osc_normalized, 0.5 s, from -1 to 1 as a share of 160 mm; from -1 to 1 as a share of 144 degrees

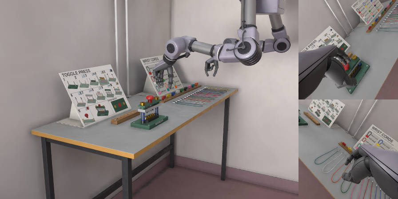R 352 -299 182, -4 13 -99, 96 26 0, 13, tips 15 27 125, 22 67 126, 5 43 74, -11 40 66, -27 38 59. L 383 306 211, -2 -6 -100, -91 42 -1, 54, tips 15 -12 124, 24 -81 126, 5 -81 126, -11 -40 65, -27 -38 59. Base. Camera -310 1688 496, 48 -85 -23, -87 -49 0

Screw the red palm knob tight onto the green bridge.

[0.000, 0.000, 0.000, 0.000, 0.000, 0.000, 0.72, 0.000, 0.000, 0.000, 0.000, 0.000, 0.000, 0.000, 0.000, 0.000, 0.000, 0.000, 0.000, 0.000, 0.000, 0.000, -0.455, -0.030, 0.229, -0.022, 0.011, 0.058, -0.13, 0.000, 0.000, 0.000, 0.000, 0.000, 0.000, 0.000, 0.000, 0.000, 0.000, 0.000, 0.000, 0.000, 0.000, 0.000, 0.000, 0.000, 0.000]
